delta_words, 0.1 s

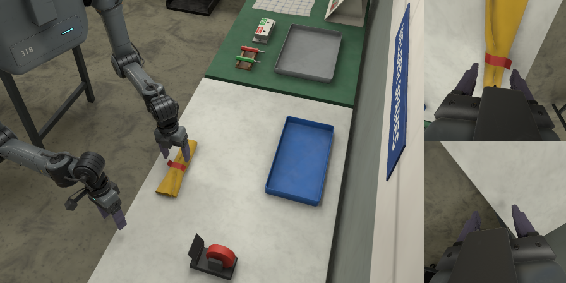R -302 1060 672, 16 98 -14, 74 -21 -64, 67. L -129 1063 923, 13 99 -5, -93 14 34, 69. Base. Camera 1976, 0 73 68, 100 1 0

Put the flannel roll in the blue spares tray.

R right 0 tipaway 0 L right 6 away 18 ccw 3 B500500478
